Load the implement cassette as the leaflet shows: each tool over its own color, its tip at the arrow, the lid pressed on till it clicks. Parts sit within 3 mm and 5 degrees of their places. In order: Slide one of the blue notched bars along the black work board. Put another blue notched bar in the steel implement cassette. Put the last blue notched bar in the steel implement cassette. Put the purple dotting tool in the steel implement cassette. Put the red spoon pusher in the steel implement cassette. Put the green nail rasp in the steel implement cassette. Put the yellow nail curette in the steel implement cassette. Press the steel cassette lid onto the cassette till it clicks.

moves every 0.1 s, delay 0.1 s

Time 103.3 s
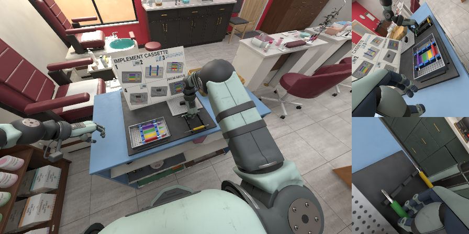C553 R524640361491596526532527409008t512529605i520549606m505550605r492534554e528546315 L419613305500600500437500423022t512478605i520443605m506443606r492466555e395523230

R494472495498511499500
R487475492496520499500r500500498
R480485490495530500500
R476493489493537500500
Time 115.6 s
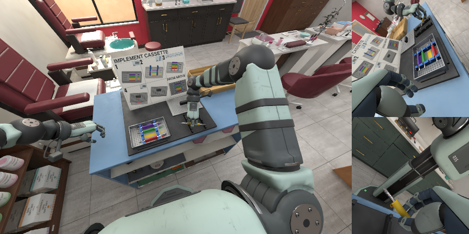C553 R522628335499599488483488402008t513530604i520551605m505550606r492535550e546538316 L419613305500600500437500423022t512478605i520443605m506443606r492466555e395523230

R472499494499539501500
R472499493499539501500
R473499494499539501500
R472499494499539501500
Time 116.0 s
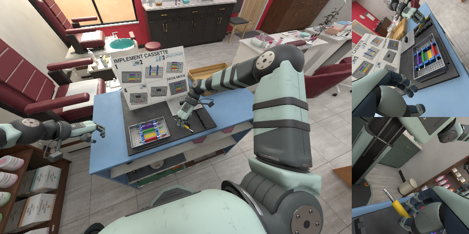C553 R510628333491599489431486429008t513530604i520551605m505550606r492535549e561538315 L419613305500600500437500423022t512478605i520443605m506443606r492466555e395523230

R472500494499539502500
R472500494500539502500
R472499494500539501500
R473500493500539501500
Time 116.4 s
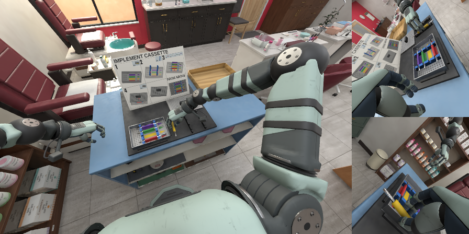C553 R496628331484599495403483481008t513530604i520551605m505550606r492535549e569536312 L419613305500600500437500423022t512478605i520443605m506443606r492466555e395523230

R472500493501539501500
R472500493501539501500
R472501493500539500500
R473501494500537500500e447491498
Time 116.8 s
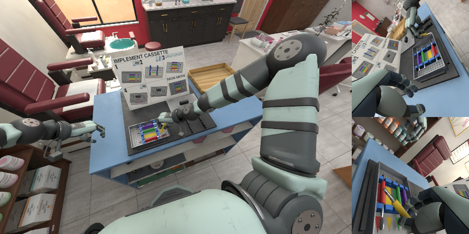C553 R484628329483598506410482539008t513530604i520551605m505550606r492535549e563532311 L419613305500600500437499423022t512478605i520443605m506443606r492466555e395523231

R475501494501534500500e447499498
R478501494502531501500e441505496
R479503495502530501500e434513493
R478506496501531500500e428517485
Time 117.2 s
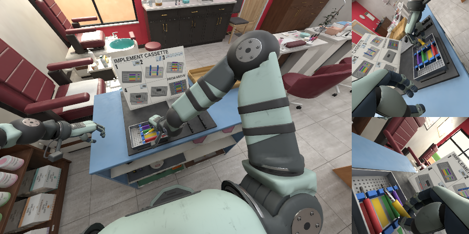C553 R473628327486598514440480577008t513530604i520551605m505550606r492535549e539530310 L419613306500600500437500423022t512478605i520443605m506443606r492466555e395523231

R481510496501526500500e437518482
R489515496501516500500
R497515498501507500500
hold
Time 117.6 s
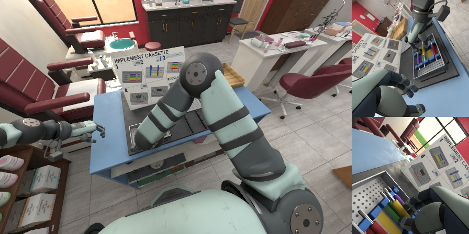C553 R467633326491598519467479592008t513530604i520551605m505550606r492535549e516537304 L420613306500600500437500423022t512478605i520443605m506443606r492466555e396523231

hold
R502500499
hold
hold
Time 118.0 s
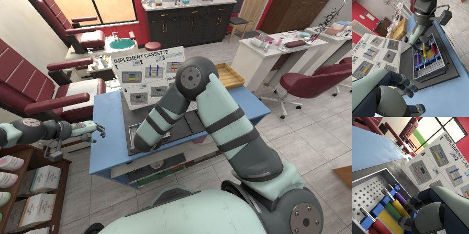C553 R466634326491598519468479592008t513530604i520551605m505550606r492535549e513539304 L419613305500600500437499423022t512478605i520443605m506443606r492466555e395523231

R501500499500500499500
R501502498501499497500
R501503497501497496500e498506502
R501504498501498497500e502509507
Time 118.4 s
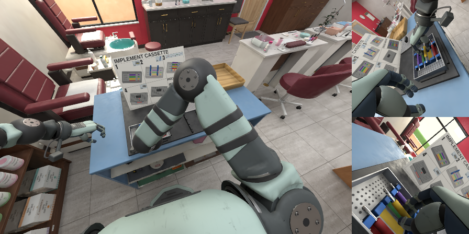C553 R466635326494598520466479592008t513530604i520551605m505550606r492535549e512539303 L419613306500600500437500423022t512478605i520443605m506443606r492466555e395523231

R502505499e501510507
R501505499e500508505
R501504499t499505499m500496498
R501505499
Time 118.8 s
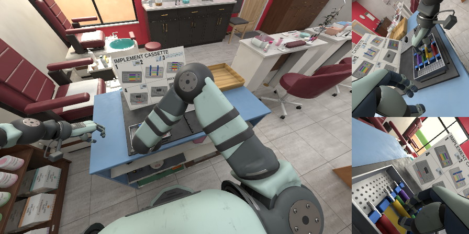C553 R467637326496598520464479591008t513530604i520551605m505550606r492535549e512543305 L419613306500600500437500423022t512478605i520443605m506443606r492466555e396523231

R501505499
R501505499
R502504499
hold
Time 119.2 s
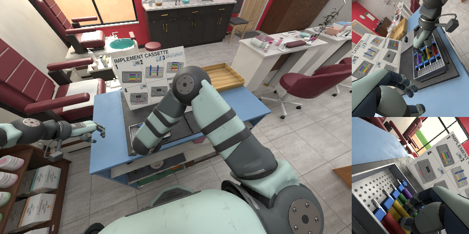C553 R467640326496598521464479591008t512529605i520550605m505550605r492535549e511545306 L420613306500600500437500423022t512478605i520443605m506443606r492466555e396523231

hold
hold
hold
Rt500503499i500499500m500498499
Rt500501500i500499500m500499500
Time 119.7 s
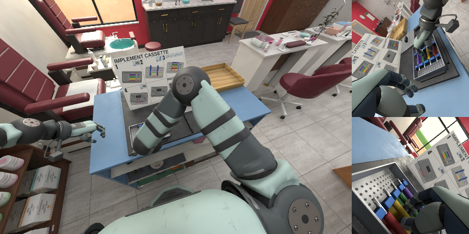C553 R467640326496598521464479591008t512529605i520550605m505550605r492535549e511545306 L420613306500600500437500423022t512478605i520443605m506443606r492466555e396523231

Rt500499500i500501500m500501500
R501500499
Rt500499500i500502500m500501500
Rt500498500m500501500
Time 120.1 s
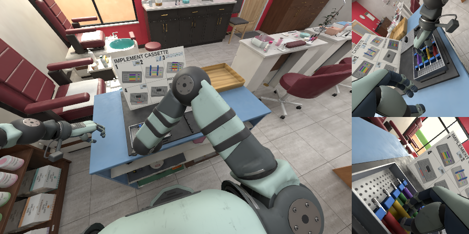C553 R467640326496598521464479591010t512529605i520551605m505551606r492535549e511545306 L420613306500600500437500423022t512478605i520443605m506443606r492466555e396523231

Rt500497500i500502500m500502500
Rt500496500i500501500
Ri500499500m500502500
Rt500496500m500502500
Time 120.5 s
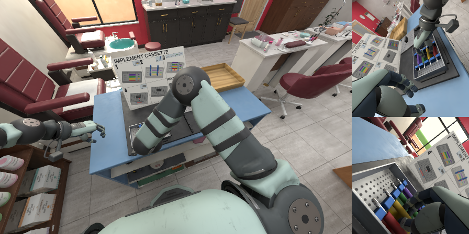C553 R467640326496598521464479591011t512529605i520553605m505552605r492535549e511545306 L419613306500600500437500423022t512478605i520443605m506443606r492466555e396523231

R501499499t500495501i500498500
R501497499m500502500
R502492499t500495501
R502485499m500499500
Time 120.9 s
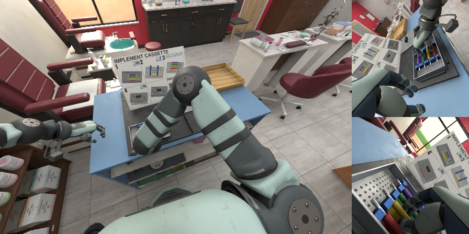C553 R466640326496598520464479591013t512527605i520552605m505554605r492535549e511545306 L420613306500600500437500423022t512478605i520443605m506443606r492466555e396523231

R504478502500500500500r500500501
R508474508499500500500t500501500i500501500r500499503
R516477518498500500500t500502499r500499504
R526486529497500500500r500499504
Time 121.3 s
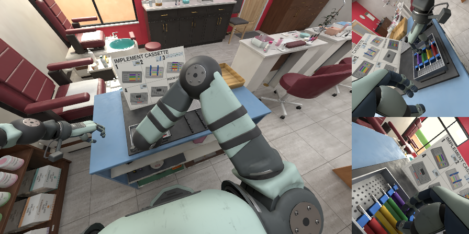C553 R468631328496598520464480591016t512523605i520551605m505553605r492534550e517538306 L420613306500600500437500423022t512478605i520443605m506443606r492466555e396523231

R532493537496500499500r500500503
R533496539496500499500t500501500r500500502e552503518
R533497539496500500500
R534498538496500500500
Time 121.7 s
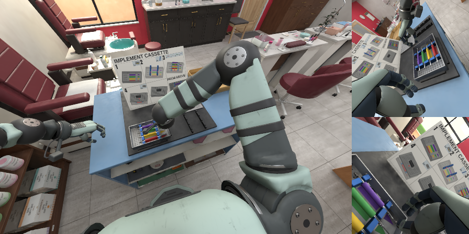C553 R479627340497599515464485592015t512525604i520552605m505553605r492534554e538535313 L420613306500600500437500423022t512478605i520443605m506443606r492466555e395523231

R534497538496500499500
R533497539496501499500
R533498539497501499500
R533498539497500499500
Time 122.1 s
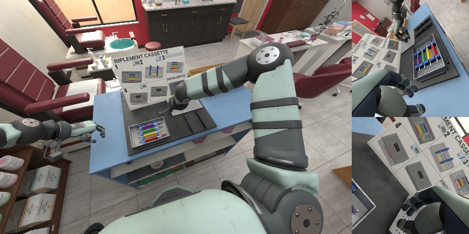C553 R495626360498600508465492593014t512526605i520552605m505553605r492534555e556537316 L419613305500600500437500423022t512478605i520443605m506443606r492466555e395523230

R533498538496500500500
R532498536496501500500
R527498531497501499500
R520498523498500499500
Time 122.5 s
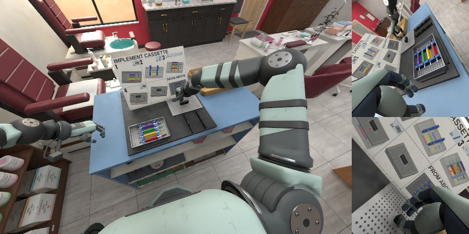C553 R509626377499600502466498594014t512526605i520552605m505553605r492534555e565541316 L419613305500600500437500423022t512478605i520443605m506443606r492466555e395523230

R512498513499500500500
R505499505
hold
hold
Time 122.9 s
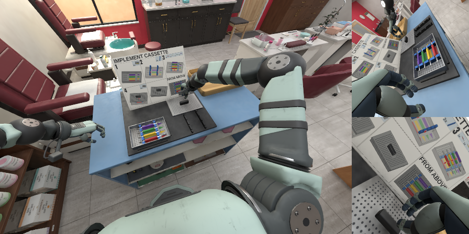C553 R515626384500600499466500594014t512526605i520552605m505553605r492534555e566543316 L419613305500600500437500423022t512478605i520443605m506443606r492466555e395523230

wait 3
R500499499
hold
R500499498
hold
hold
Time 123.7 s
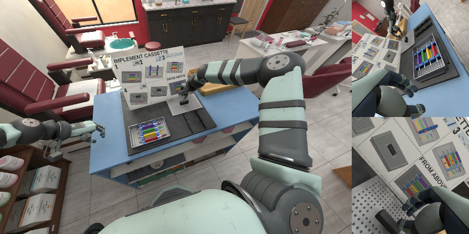C553 R515626384500600500466500594014t512526605i520552605m505553605r492534555e566542316 L419613305500600500437500423022t512478605i520443605m506443606r492466555e395523230

R501507499t500498500i500502500m500501500e500507503
R502515498t500496500i500505500m500504500e500512505
R502520497500501500500t500496500e499513506
R502521497
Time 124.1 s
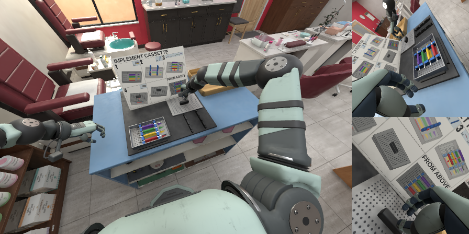C553 R515629384500600500466500594017t512525605i520554605m505554605r492534555e567545317 L419613305500600500437500423022t512478605i520443605m506443606r492466555e395523230

R502519498
R502515499
R501508499
hold
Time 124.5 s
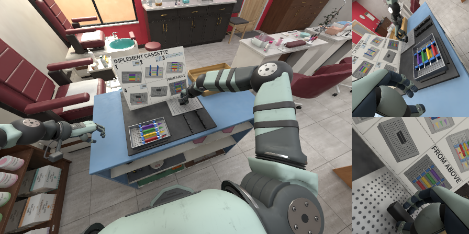C553 R515637383500600500466500594022t512522604i520557605m505557605r492534555e566549319 L419613305500600500437500423022t512478605i520443605m506443606r492466555e395523230

hold
hold
Rt500504500i500497500m500497500
Rt500506500i500495500m500495500
Rm500495500
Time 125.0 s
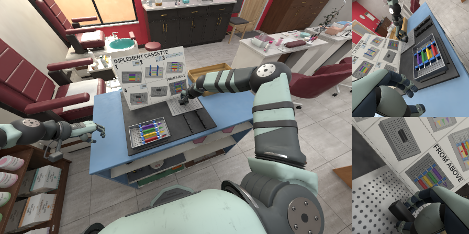C553 R515638383500600500466500594020t512523605i520556605m505556605r492534555e566550319 L419613305500600500437500423022t512478605i520443605m506443606r492466555e395523230

Rt500505500i500495500m500495500
Rt501500500i500495500m500499500
Rt501503499i499499500m500498499
Rt501510497i499497499m500495498r500500499
Rt502517494i498494497m499492496r500500497
R500495499t502518494i499492497
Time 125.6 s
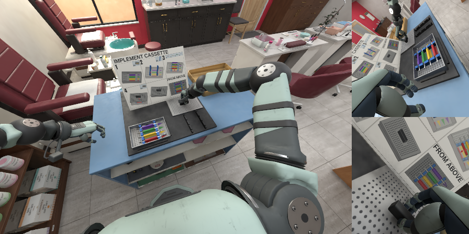C553 R515638383500600500466500594012t513527604i520552606m506552605r492534555e566550319 L419613305500600500437500423022t512478605i520443605m506443606r492466555e395523230

R500487499i499492497m499491496
R499477497r500500498
R497470494r500500498
R489472487t501517494r500500498
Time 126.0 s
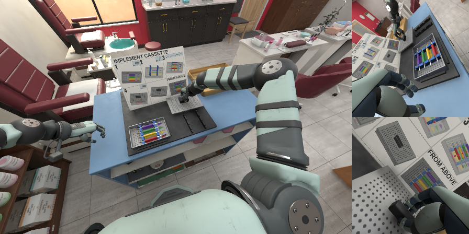C553 R515632382500600500467500594011t513528604i520552605m505552605r492534552e567547318 L419613305500600500437499423022t512478605i520443605m506443606r492466555e395523230

R479481477499500500500
R471490470498500500500m500492497r500500498
R467496466498500500500
R466499464498500500500e479497501
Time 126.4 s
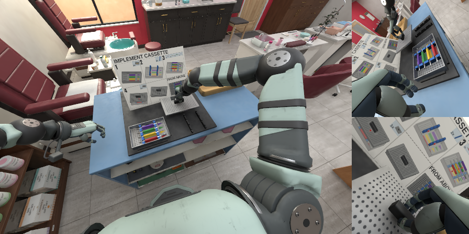C553 R504625372500600498467502594011t512528604i520552605m505552605r492534549e563540316 L419613305500600500437500423022t512478605i520443605m506443606r492466555e395523230

R465499464498500501500r500501499e477498501
R466499464498500501500
R466499464498500500500
R466499464497500500500
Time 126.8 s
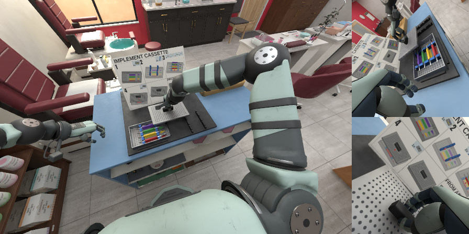C553 R489625356499600495467504594011t512528604i520552605m506552605r492535548e553537315 L419613305500600500437500423022t512478605i520443605m506443606r492466555e395523230

R466499464m499491496r500501499
R467499465498499501500
R469500466
R475502472498500501500
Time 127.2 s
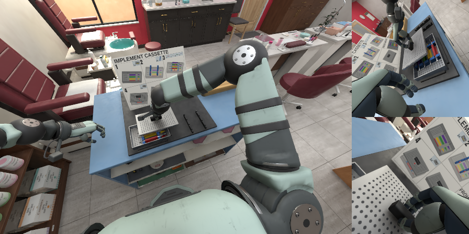C553 R474625341498600492466507594011t512528604i520552605m505552605r492536547e539535313 L419613305500600500437500423022t512478605i520443605m506443606r492466555e395523230

R484505481
R492505490
hold
R501500499
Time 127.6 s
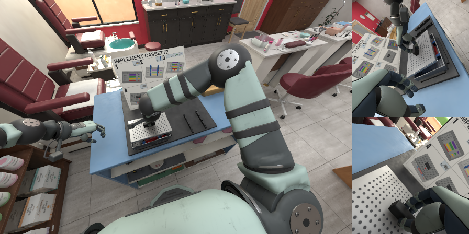C553 R467627334497599490466508594011t512528604i520552605m505552605r492536547e531536311 L420613305500600500437500423022t512478605i520443605m506443606r492466555e396523231

hold
hold
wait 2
R502499500
hold
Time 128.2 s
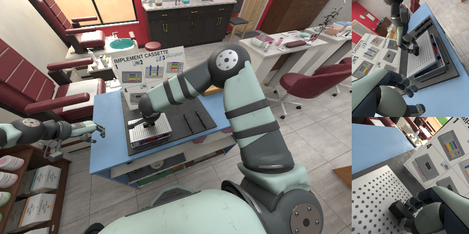C553 R467627334497599490466508594011t512528604i520552605m505552605r492536547e530536311 L419613305500600500437500423022t512478605i520443605m506443606r492466555e396523231

hold
R502498499
hold
hold
R502500499501500500500
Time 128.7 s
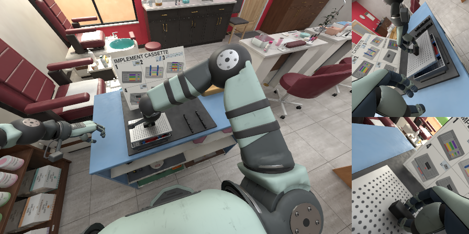C553 R467627334497599490466508594011t512528604i520552605m505552605r492536547e531536311 L419613305500600500437500423022t512478605i520443605m506443606r492466555e395523231

R502502499
R502503499
R501503499
R501502498
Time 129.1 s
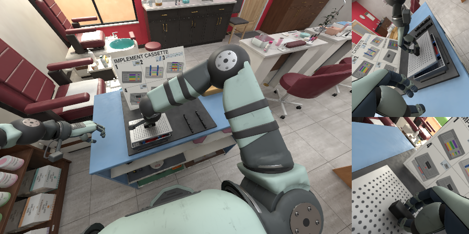C553 R467629334498600491466508594011t512528604i520552605m505552605r492536547e530537311 L419613305500600500437500423022t512478605i520443605m506443606r492466555e395523231

R500501496
R500500495
R500499494
R499498493
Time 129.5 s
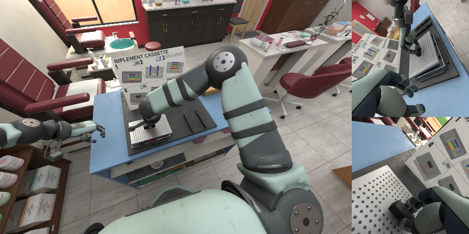C553 R467630333498600491466508594011t512528604i520552605m505552605r492536547e529537311 L419613305500600500437500423022t512478605i520443605m506443606r492466555e395523231

R499498494
R500499494
R500499494t501516494r500501500e498503501
R500499494
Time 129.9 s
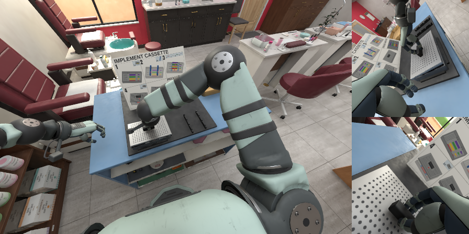C553 R466630330498600491466508594011t512528604i520552605m505552605r492536547e528537311 L419613305500600500437500423022t512478605i520443605m506443606r492466555e395523231

R500500495501501500500
R500501496503500500500
R500502496504500499500
R501502497504500499500
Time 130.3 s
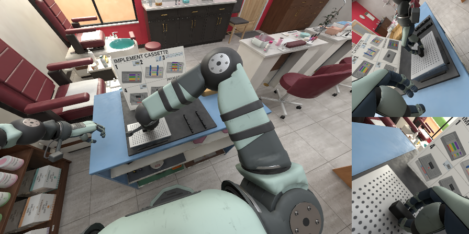C553 R466630329498600494466505594011t512528604i520552605m505552605r492537547e526537310 L419613305500600500437500423022t512478605i520443605m506443606r492466555e395523230

R501502498504500499500
R501503498504500499500
R501503499
R502502500501500500500
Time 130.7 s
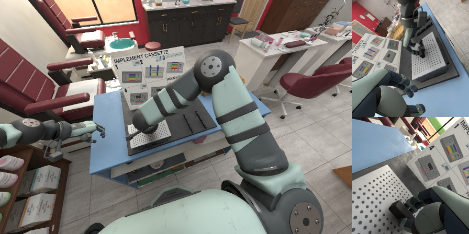C553 R466632329499600500467500594011t512528604i520552605m505552605r492537547e523538309 L419613305500600500437500423022t512478605i520443605m506443606r492466555e396523231

R502501500501500500500
hold
hold
hold
R502503499t502524490i498488496m500487494
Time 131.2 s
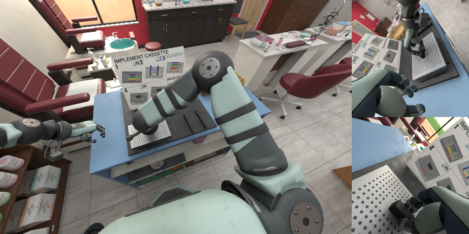C553 R466632329499600501467499594011t512528604i520552605m505552605r492537547e522538309 L419613306500600500437500423022t512478605i520443605m506443606r492466555e396523231

R502506499t504530485i497484494m499484492
R502509499t504531485
R502511499
R503513500t506531484
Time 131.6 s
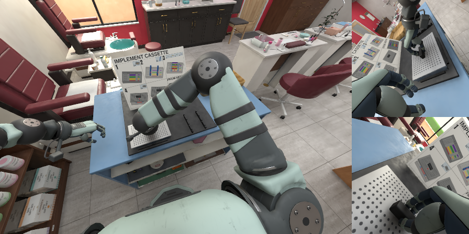C553 R465633330499600502467498594010t511529604i519551605m502551604r492537547e521539310 L419613306500600500437500423022t512478605i520443605m506443606r492466555e395523232

R503514500
R503512499
R503512499
hold
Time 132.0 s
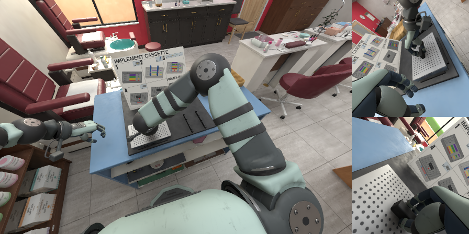C553 R465634330499600502467498594010t511528604i519550605m501551604r492537547e521540310 L419613306500600500437500423022t512478605i520443605m506443606r492466555e395523232

R503511499
R503506499
R503501499
R503498499
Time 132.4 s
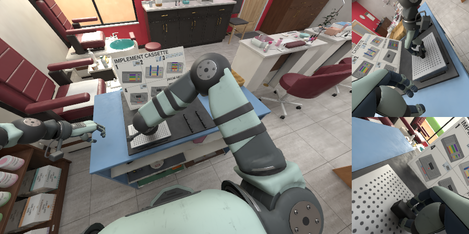C553 R465634330499600501466499594010t511528604i519550605m501551604r492537547e521540310 L419613306500600500437500423022t512478605i520443605m506443606r492466555e395523232

R503495499500500500500
R503494499
hold
hold
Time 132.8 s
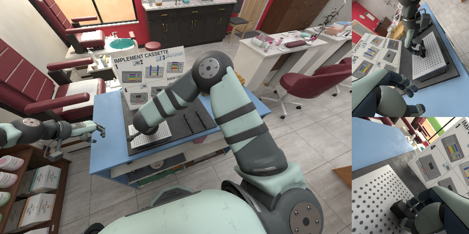C553 R466633329500600501466499594010t511528604i519551605m501551604r492537547e522538309 L420613305500600500437500423022t512478605i520443605m506443606r492466555e396523230

hold
R501496499
hold
hold
R501501499
